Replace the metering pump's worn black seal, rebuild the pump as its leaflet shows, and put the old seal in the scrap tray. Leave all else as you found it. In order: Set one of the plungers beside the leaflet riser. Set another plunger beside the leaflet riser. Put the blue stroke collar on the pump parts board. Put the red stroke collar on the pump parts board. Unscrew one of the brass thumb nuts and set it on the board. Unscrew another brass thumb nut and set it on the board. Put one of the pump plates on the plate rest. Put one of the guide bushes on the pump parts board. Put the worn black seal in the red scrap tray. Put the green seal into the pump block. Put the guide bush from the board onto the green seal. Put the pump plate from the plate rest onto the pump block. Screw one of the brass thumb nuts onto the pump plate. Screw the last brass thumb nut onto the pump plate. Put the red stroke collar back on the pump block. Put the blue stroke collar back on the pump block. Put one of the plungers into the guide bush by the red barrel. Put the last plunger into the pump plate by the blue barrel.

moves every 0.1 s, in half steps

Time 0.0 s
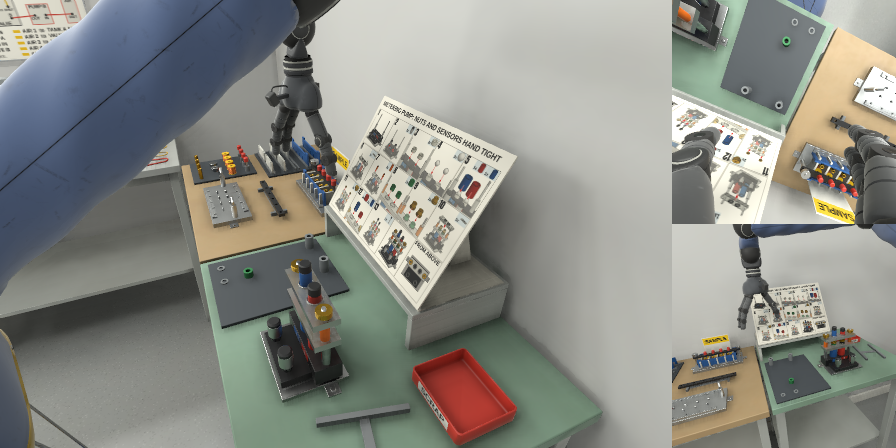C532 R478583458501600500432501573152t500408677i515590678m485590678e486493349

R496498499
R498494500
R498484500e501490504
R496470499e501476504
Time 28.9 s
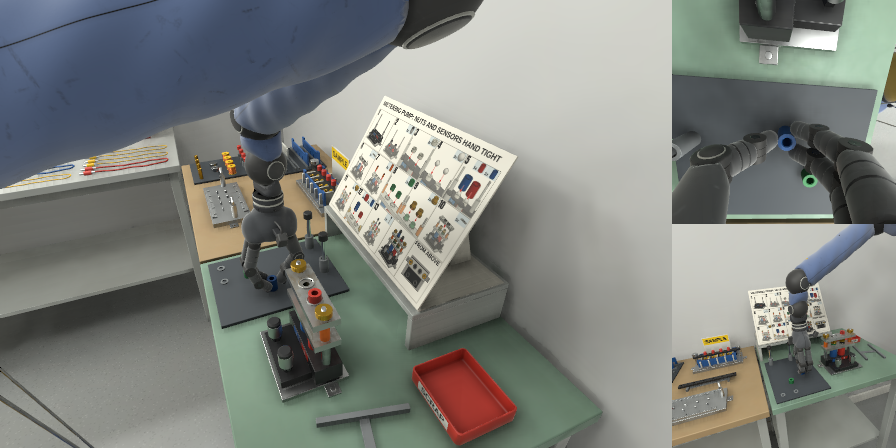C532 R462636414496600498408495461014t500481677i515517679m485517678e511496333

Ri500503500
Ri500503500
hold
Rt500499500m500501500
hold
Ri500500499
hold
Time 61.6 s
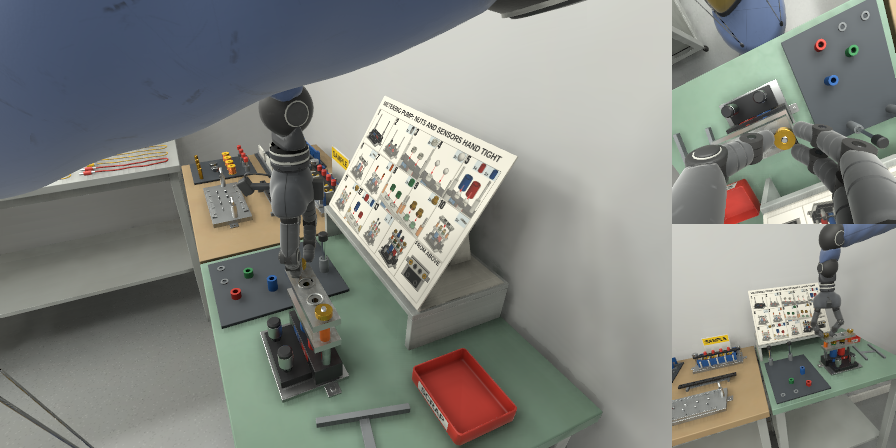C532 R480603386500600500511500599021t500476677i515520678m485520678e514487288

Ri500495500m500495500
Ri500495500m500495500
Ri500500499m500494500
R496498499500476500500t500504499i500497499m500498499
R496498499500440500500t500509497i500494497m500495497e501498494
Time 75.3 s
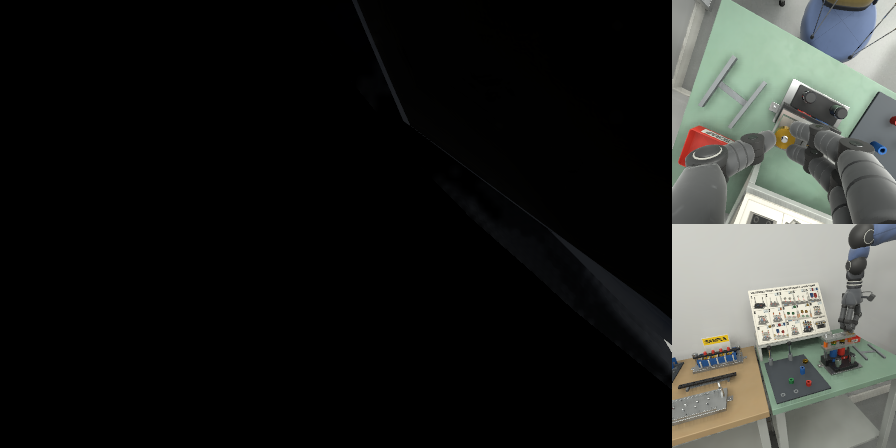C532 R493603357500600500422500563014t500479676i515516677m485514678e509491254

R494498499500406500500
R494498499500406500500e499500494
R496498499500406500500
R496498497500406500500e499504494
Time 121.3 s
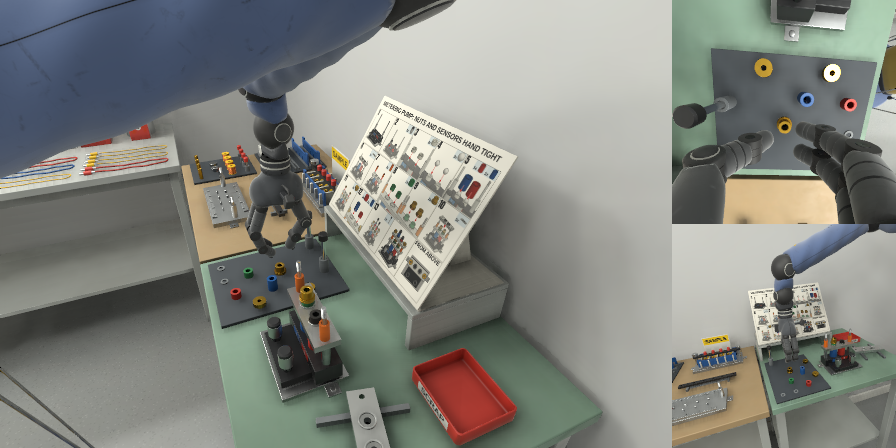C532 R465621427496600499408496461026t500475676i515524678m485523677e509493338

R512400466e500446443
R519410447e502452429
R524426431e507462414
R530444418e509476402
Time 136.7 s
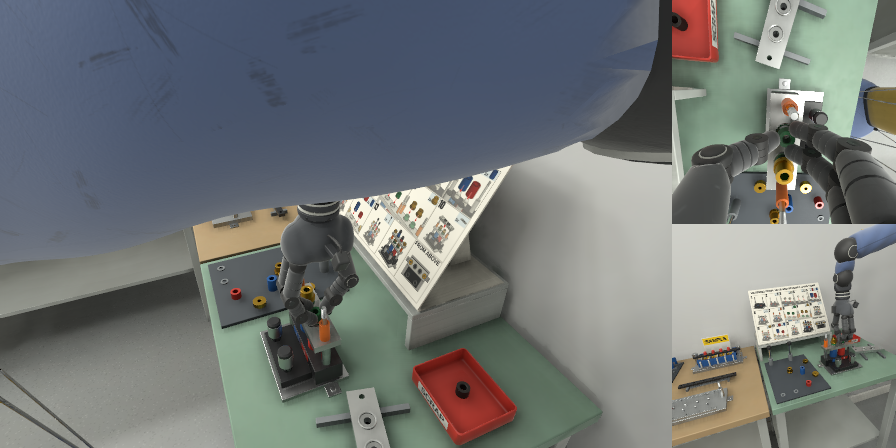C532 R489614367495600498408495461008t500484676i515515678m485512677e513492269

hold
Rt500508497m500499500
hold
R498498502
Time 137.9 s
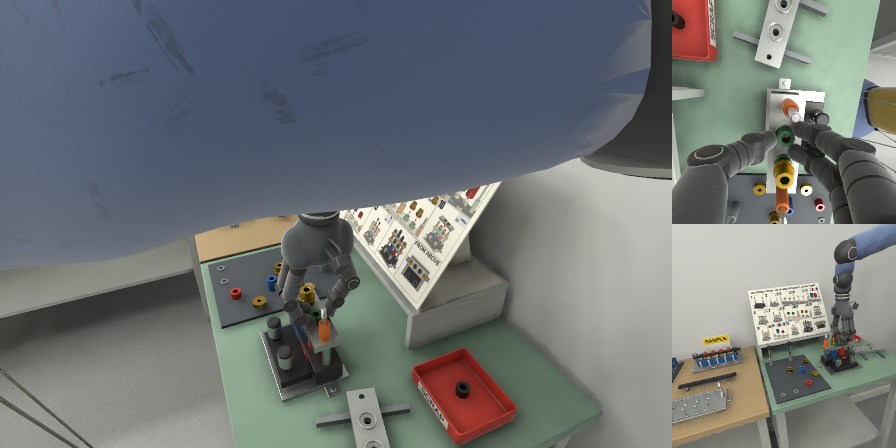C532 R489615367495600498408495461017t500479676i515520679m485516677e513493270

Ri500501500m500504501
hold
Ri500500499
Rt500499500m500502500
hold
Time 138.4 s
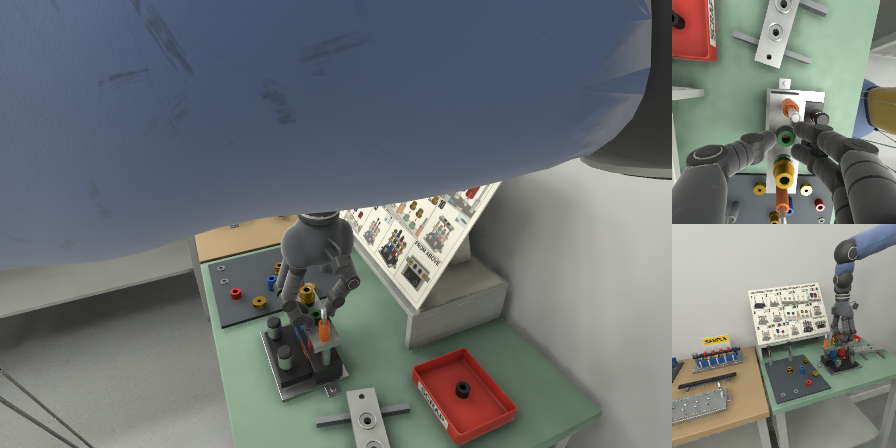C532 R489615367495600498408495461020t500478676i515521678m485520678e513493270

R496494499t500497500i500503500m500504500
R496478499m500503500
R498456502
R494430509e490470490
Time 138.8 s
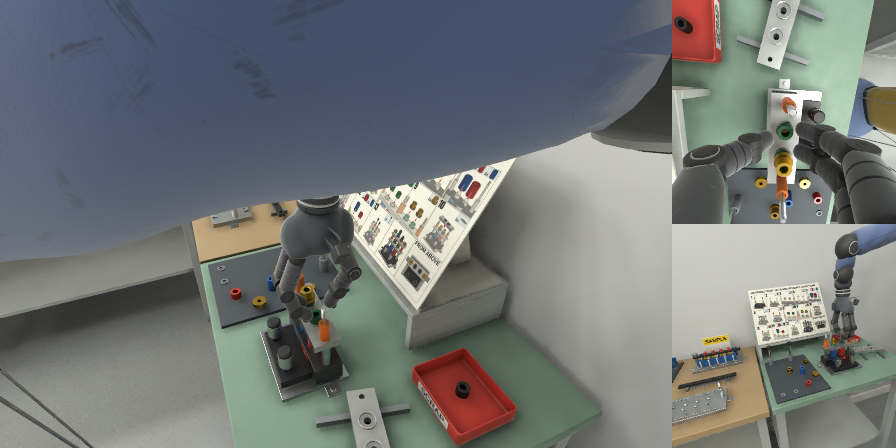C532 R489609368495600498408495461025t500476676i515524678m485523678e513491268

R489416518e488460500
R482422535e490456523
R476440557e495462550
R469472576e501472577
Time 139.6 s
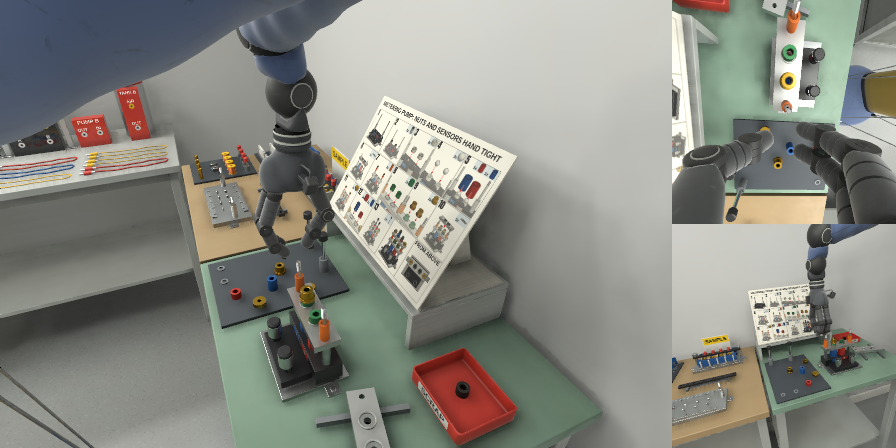C532 R477601397495600497408495461026t500476676i515524678m485523678e511479298

R463542587e504524596
R463542587e500526595
R463544585e496530595
R463546585e494532592
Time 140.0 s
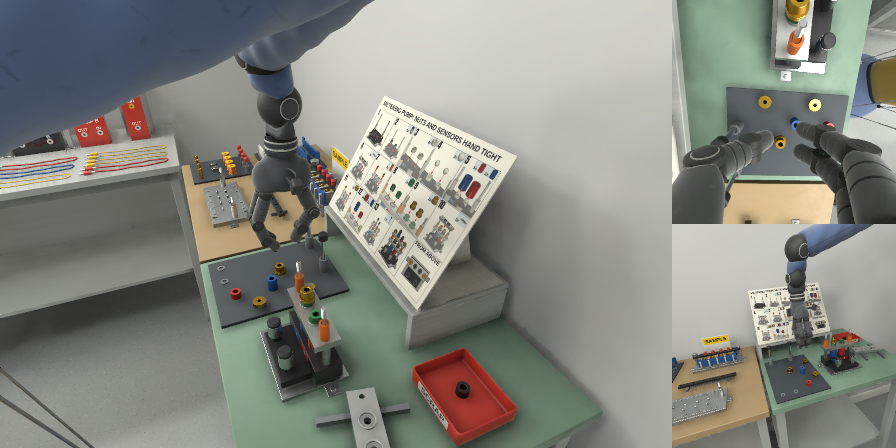C532 R469611417495600497408494461026t500476676i515524678m485523678e510483322

R466552579e493538586
R473564562e496546570
R481572541e499552555
R488562520e505546529
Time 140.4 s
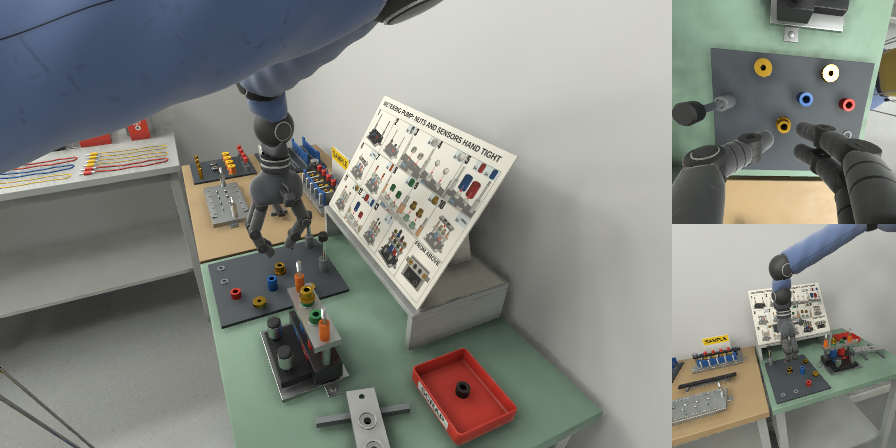C532 R465623428495600497408494461026t500476676i515524678m485523678e508492340

R495544505e506536511
R498522500e506520499
hold
hold
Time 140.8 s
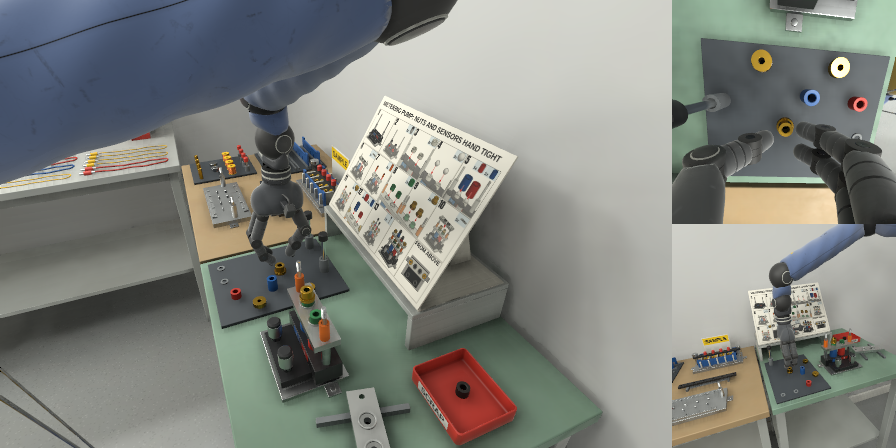C532 R464630429495600498408495461026t500476676i515524678m485523678e509496342

hold
R498514498500502500500
R499530496t500503500i500496500m500496500
R498534498t500504500i500495500m500495500
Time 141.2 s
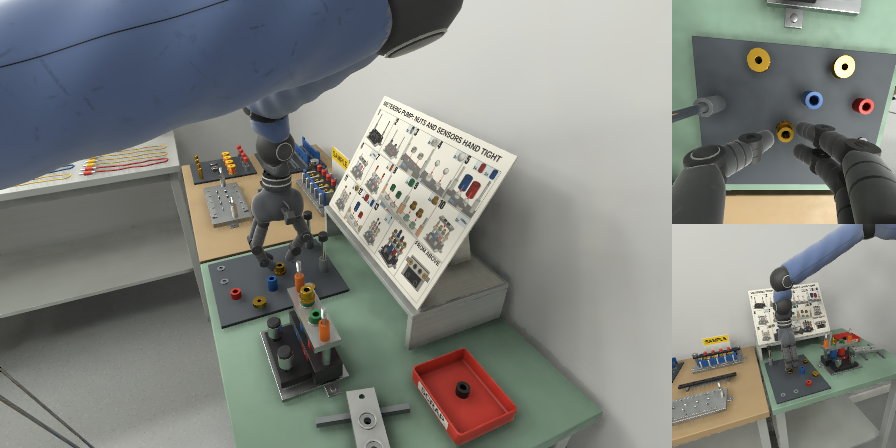C532 R464634429495600498408495461023t500477676i515522678m485522678e509499342

R498528500t500504500i500495500m500495500
R496516499t500504500i500495500m500495500
Rt500504500i500495500m500495500
Rt500504500i500495500m500495500
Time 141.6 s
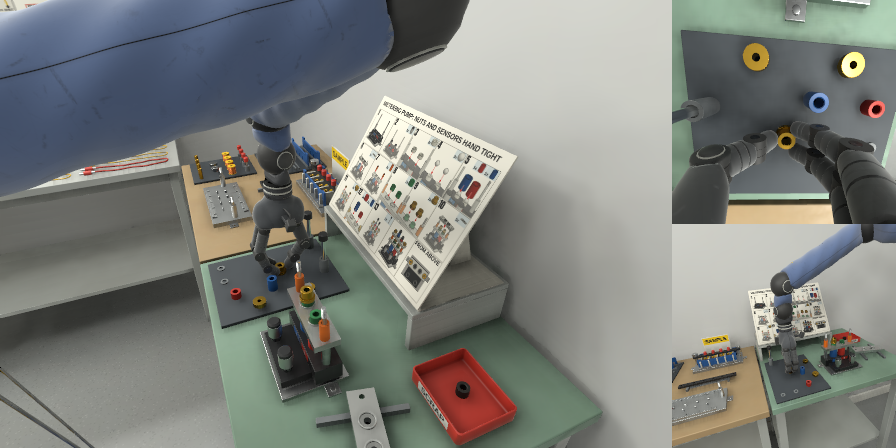C532 R464637429495600498408495461013t500481676i515517678m485516678e510502343

Rt500499500i500495500m500495500
Rt500503499i500498499m500498499
Rt500507498i500496498m500496498
R498496502t500511496i500495497m500495497
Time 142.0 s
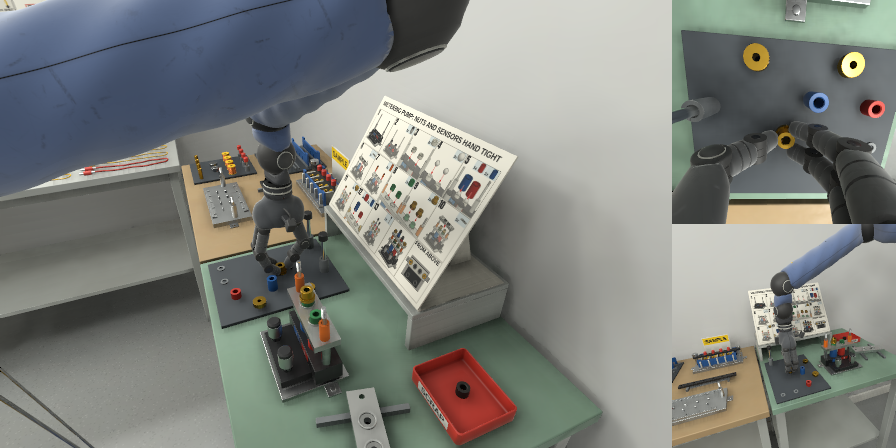C532 R464637429495600498408495461010t500482676i515516678m485514678e510502343

R498480500i500494497
R498458500t500509496i500492497m500493497
R499432494i500491497e495458481
R500416486t500508497m500493498e495446471
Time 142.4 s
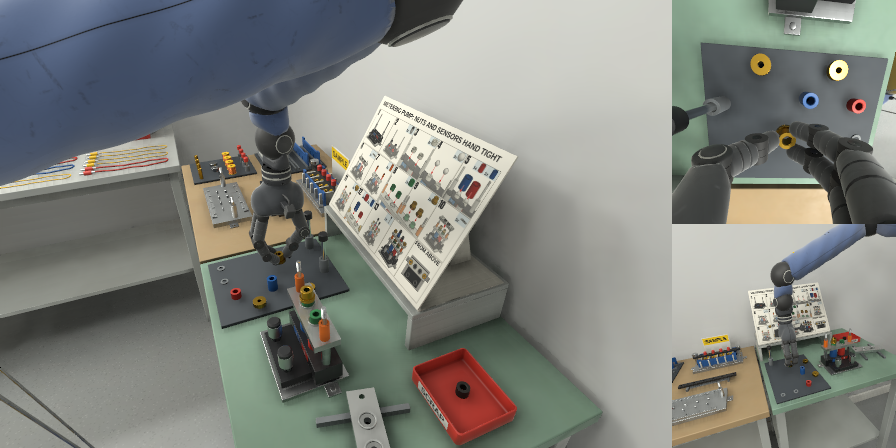C532 R465627428495600498408495461009t500484676i515516678m485514678e509496340

R507408473e500446451
R515412460e503452438
R522422445e505458426
R526432431
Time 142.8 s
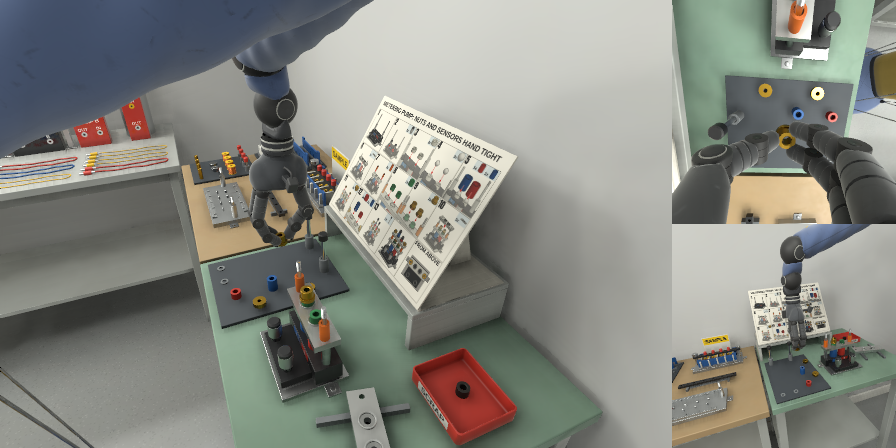C532 R468611419495600498408495461009t500483676i515516678m485514678e509484326

R527442424
R530452418
R531456416e505484401
R531458416e501484401
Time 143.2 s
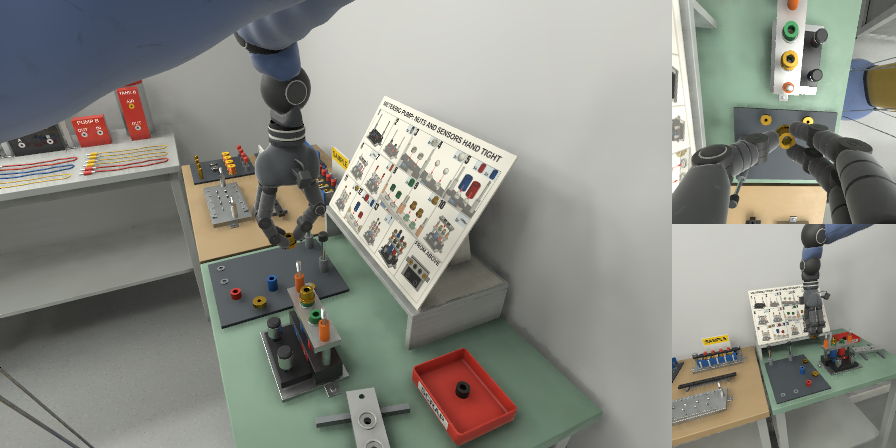C532 R476598399495600499408495461009t500483676i515516678m485514678e511479304

R531458416e499492398
R531458414e495498398
R533466412e493502397
R533478414e495514402
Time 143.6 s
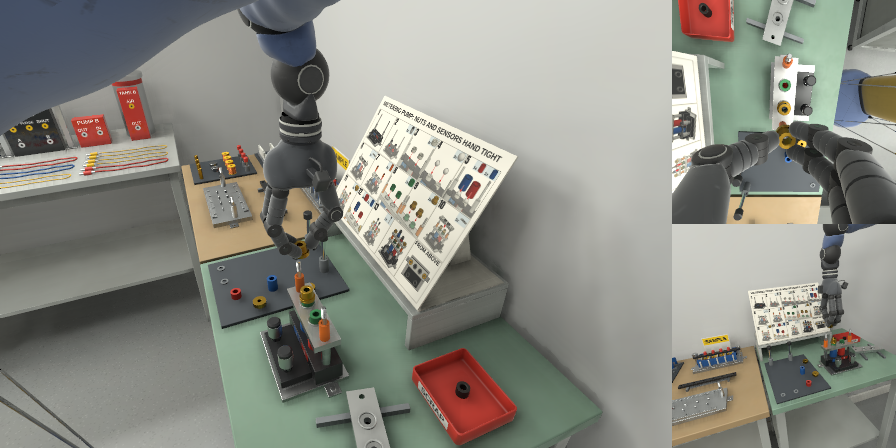C532 R484590380495600499408495462009t500483676i515516678m485514678e510478281

R529504424e498524418
R523532437
R515558460
R506572477
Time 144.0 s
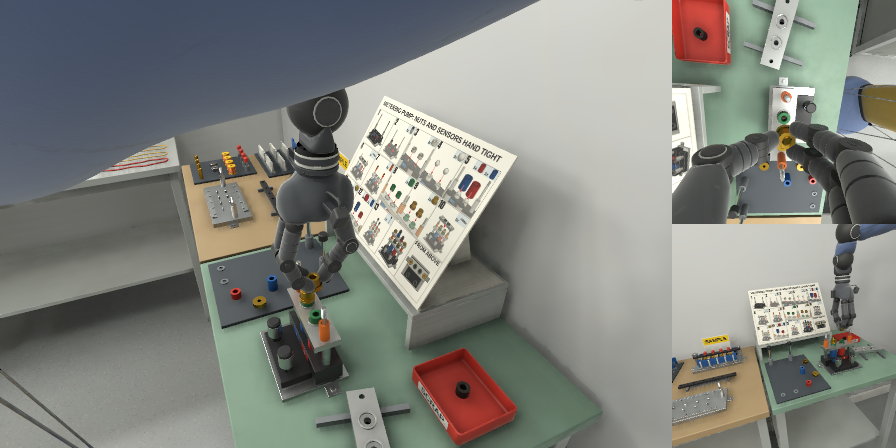C532 R489600368495600498408494461009t500483676i515516678m485514678e510485267

R500562490e510532500
R496540497
R496518499
hold
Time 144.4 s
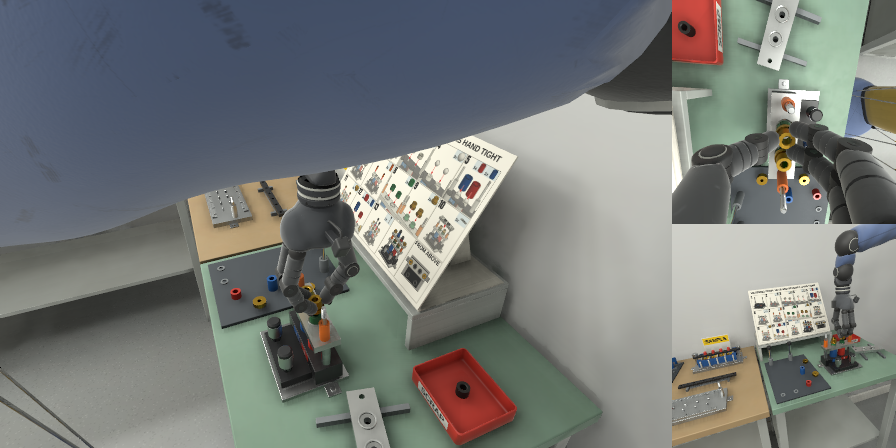C532 R489608367495600497408494461009t500483676i515516678m485514678e512489268

hold
hold
R496506499
R496514499
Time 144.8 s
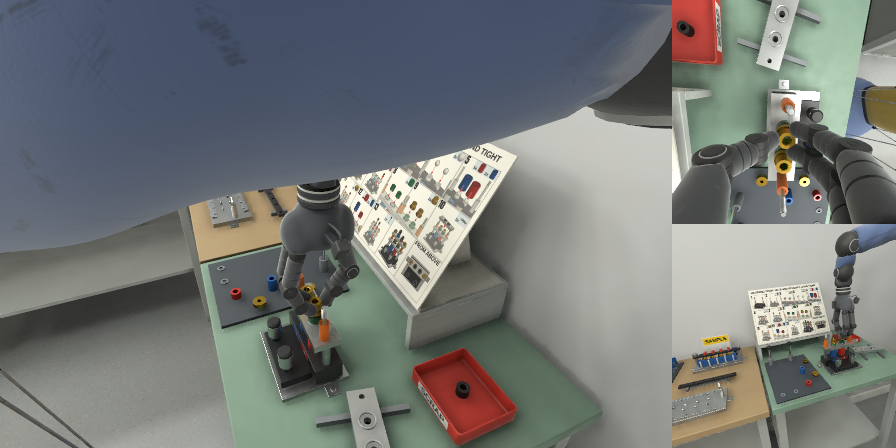C532 R489609367495600498408495461009t500483676i515516678m485514678e512490268

R496514499
R498510502
R496504501
hold
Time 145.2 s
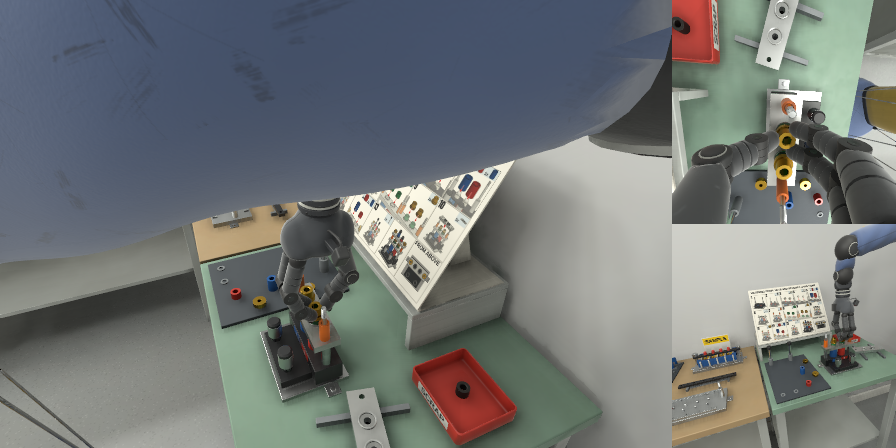C532 R489612367495600498408494461009t500483676i515516678m485514678e513491268

hold
hold
R498500500t500504499i500496499m500497499
Rt500501500i500499500m500499500
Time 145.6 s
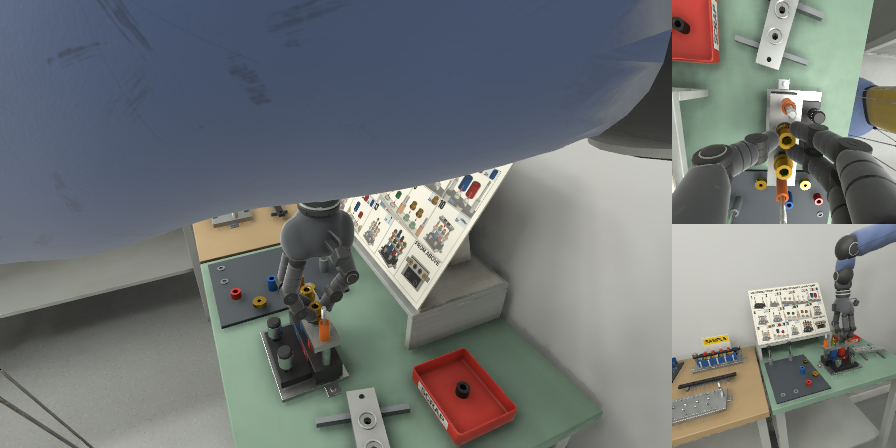C532 R489612367495600498408495461009t500483676i515516678m485514678e513491268

Rt500499500i500502500m500502500
Rt500497500i500503500m500503500
Rt500496500i500504500m500504500
hold
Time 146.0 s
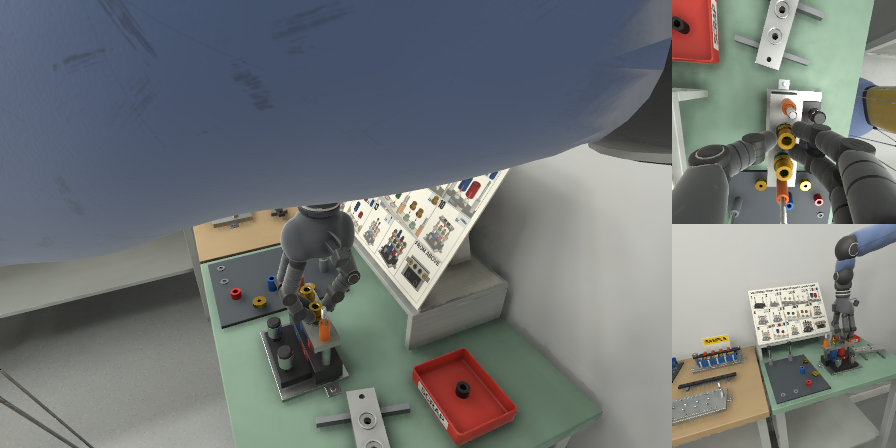C532 R489612367495600498408494461016t500479676i515519678m485517678e513492268

Rt500500499m500502500
Rt500500499m500503500
Rt500499500m500503500
hold
hold
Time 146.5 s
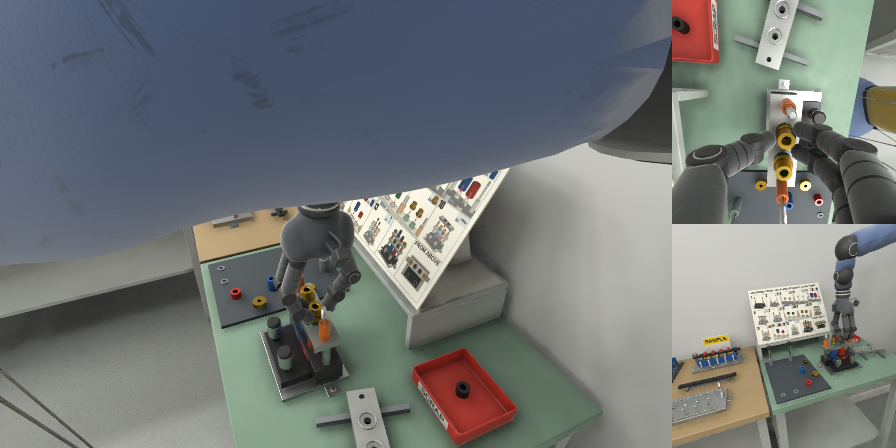C532 R489612367495600498408495461020t500478676i515520678m485520678e513492268

R498478500t500495501i500505500m500505500
R498458498t500487501i500513500m500513500
R502440486t500484500i500516500m500516500e487478469
R511430473500504500500e482478452
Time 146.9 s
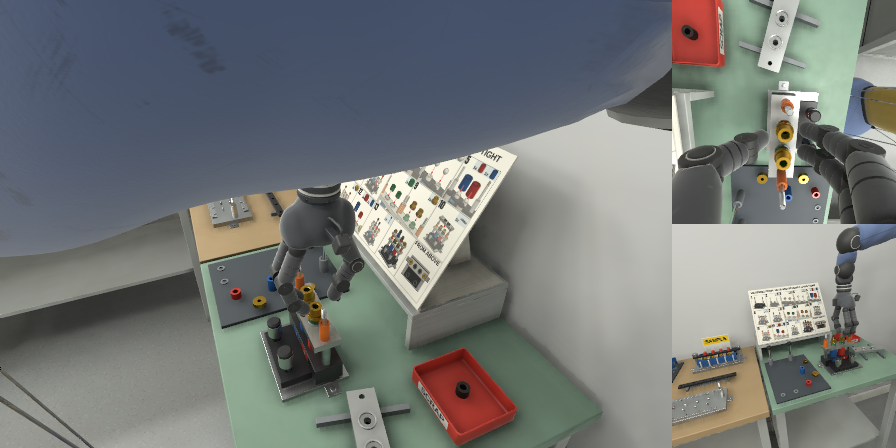C532 R490604366495600498408495461041t500467677i515531678m485531678e511488265

R520442457500508498500e481494436
R526466444498510498500e482510426
R523484449498508500500
R518496465498506500500
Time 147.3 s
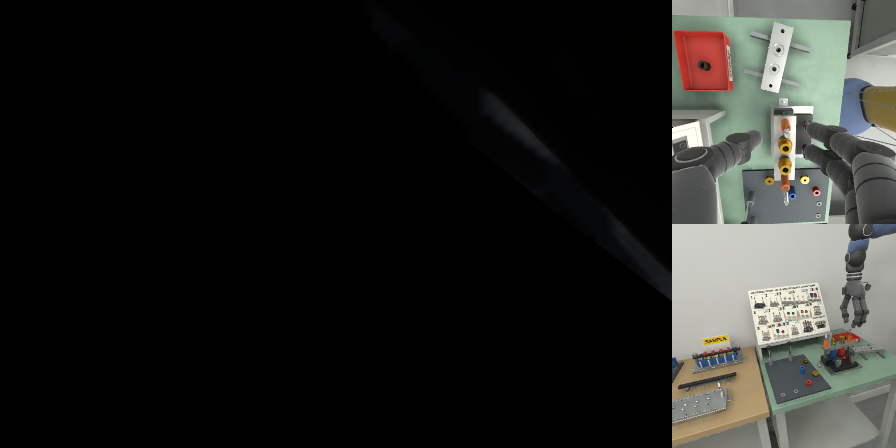C532 R495596355496600499406496467053t500461676i515537678m485537678e507489251

R515500470498506498500
R516504464498508498500
R524514445500510498500
R530526430500512498500e481550424
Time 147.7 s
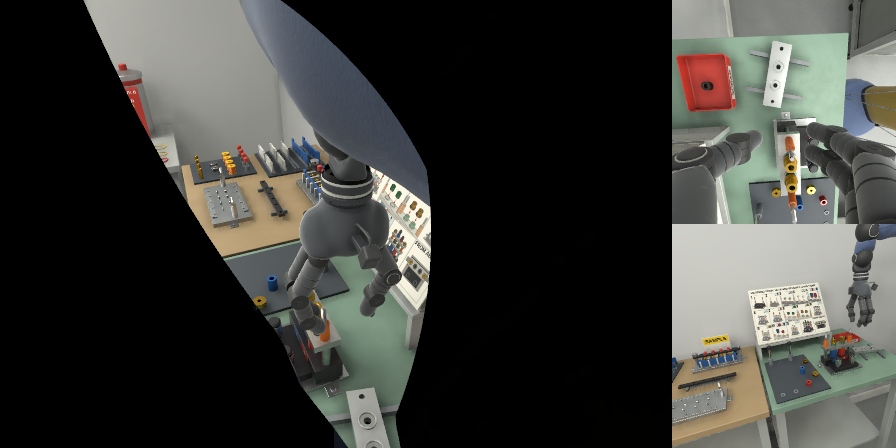C532 R500598346497600499404496473053t500461676i515537678m485537678e505495240

R533542427500512498500e478552427
R532556434498512498500
R523572449498510498500
R516584464498508498500
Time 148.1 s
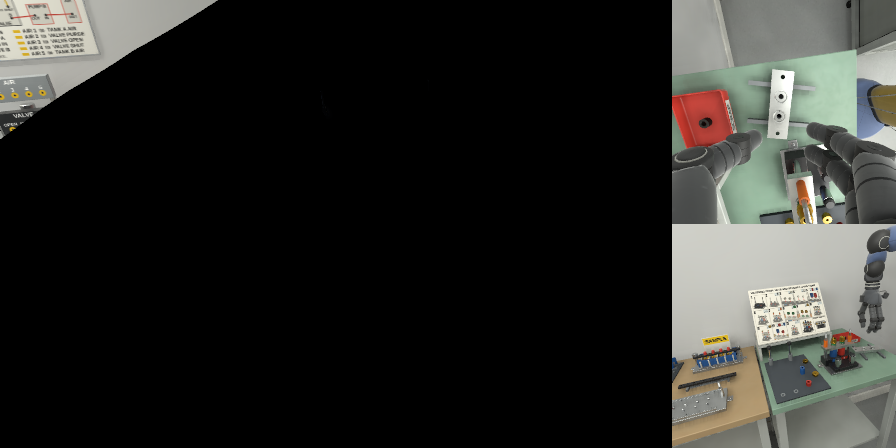C532 R508610332497600500402497482054t500461676i515537678m485537678e501507227

R508588477
R502580488501502496500e501528494
R499560496
R496540499
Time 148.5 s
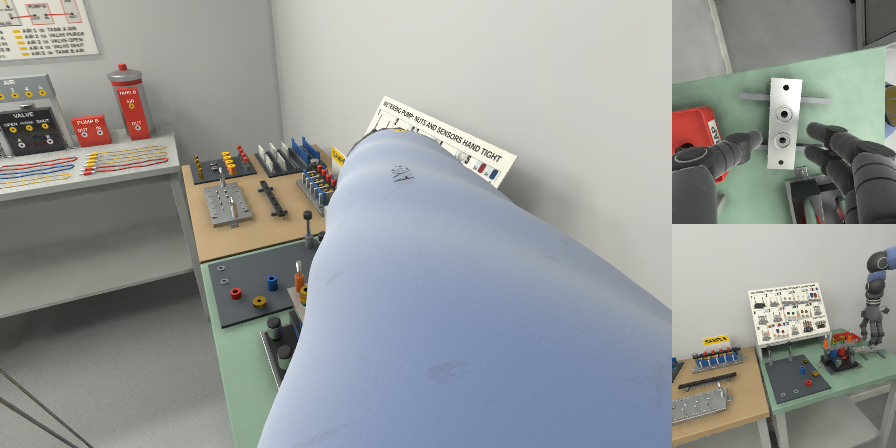C532 R509627328498600499401498484054t500461676i515537678m485537678e502512226

R496520499
hold
hold
hold
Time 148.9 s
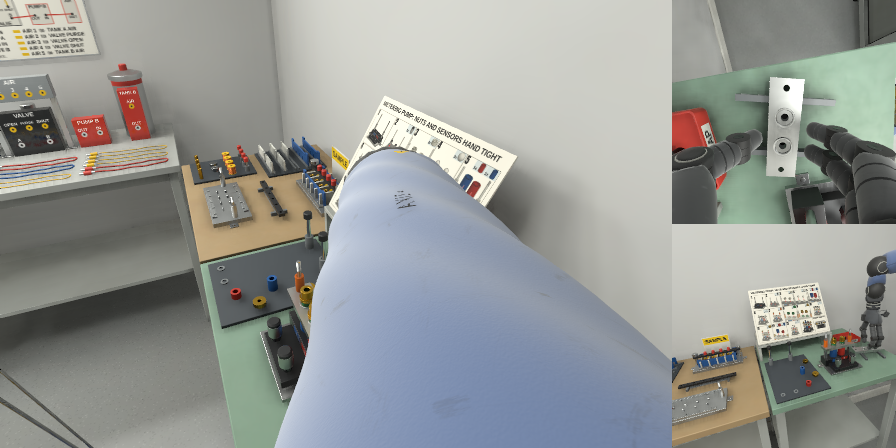C532 R509631328498600500401498484054t500461676i515537678m485537678e502514226

R496512501
R496528499t500504500i500495500m500496500e502526498
R498532500i500494500m500495500e502528498
R498528500t500505500m500495500
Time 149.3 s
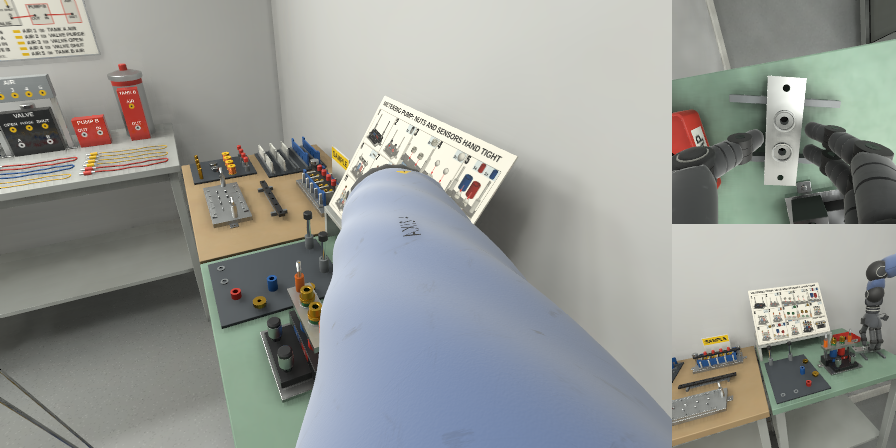C532 R509637328498600499401498484048t500464676i515534678m485535678e503517227

R496514499t500504500i500494500m500495500
Rt500504500i500499500m500495500
Rt500501500i500499500m500499500
Rt500509498i500492498m500494498
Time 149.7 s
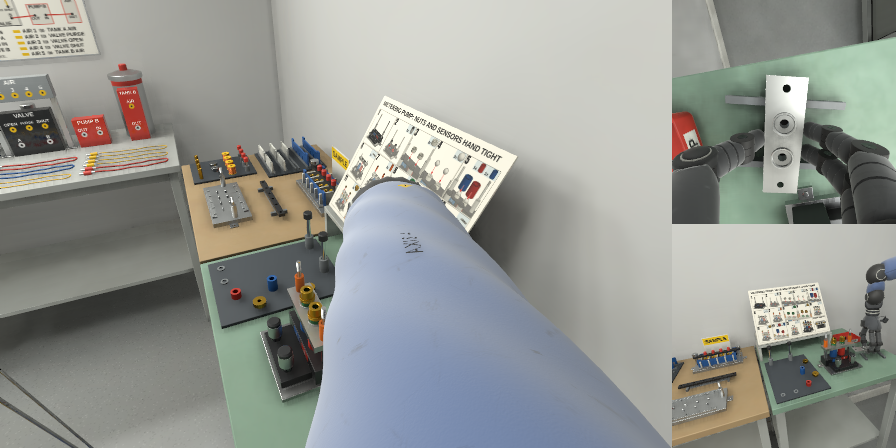C532 R509639328498600500401498484044t500466677i515532679m485532678e503518227

Rt500519494i500485495m500487496
Rt500525491i500480494m500482494
R498494502
R498476502t500524492m500481495
R498452502i500480494
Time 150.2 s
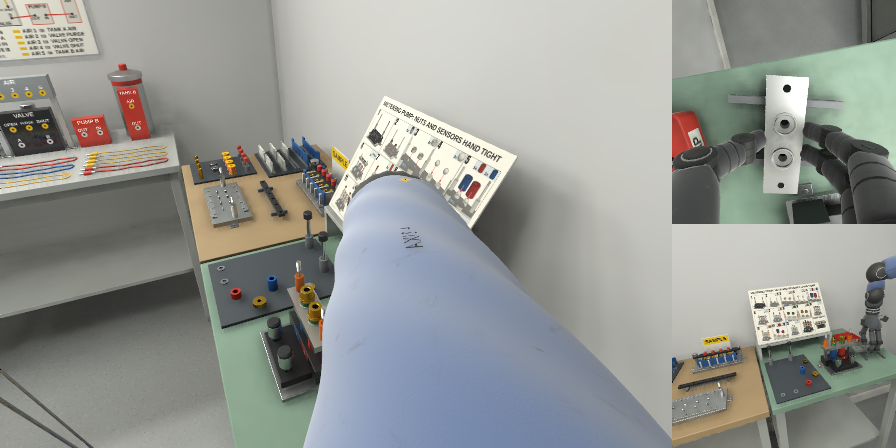C532 R509636328498600500401498484040t500468676i515530678m485530678e502517227

R498426502
R498406502
R496404501e490478488
R495408503498498502500e493468493
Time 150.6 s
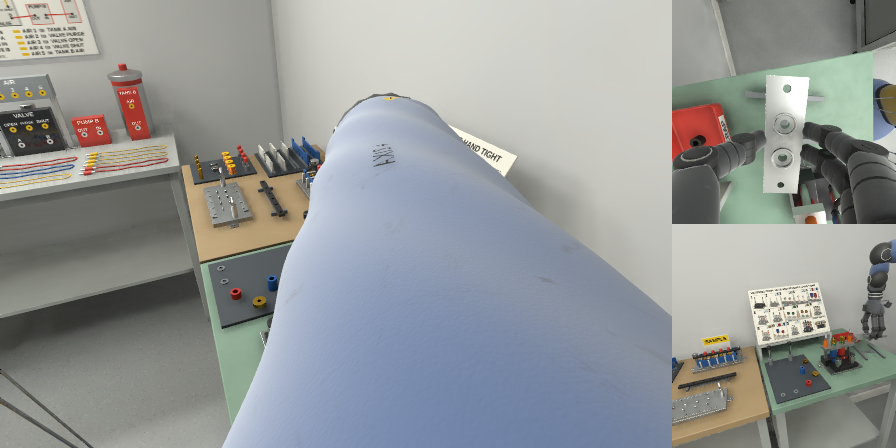C532 R509617328499600500401499484040t500468676i515530678m485530678e500514223

R494410511e497458506
R488414524498496502500e501446516
R479418537500494500500e501432529
R468428557500492500500e510430548
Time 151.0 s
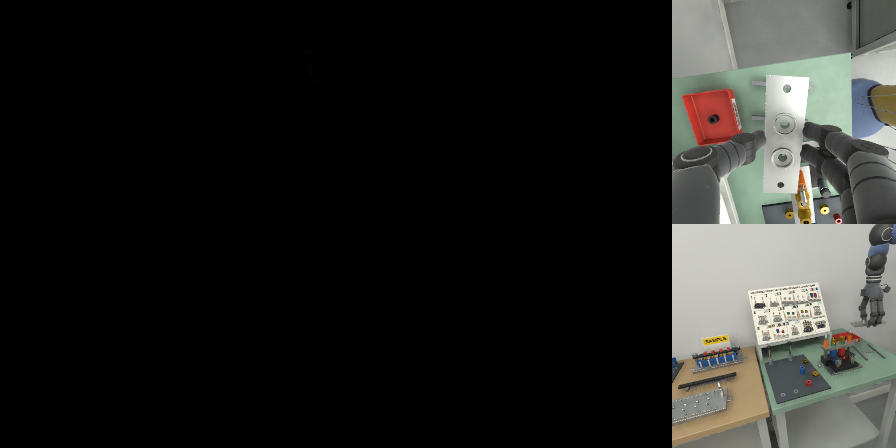C532 R506599334499600500402499480040t500468676i515530678m485530678e500502227

R459444574498488500500e520436570
R452468587500486500500e522440585
R449484593500486502500
R447492594502486500500
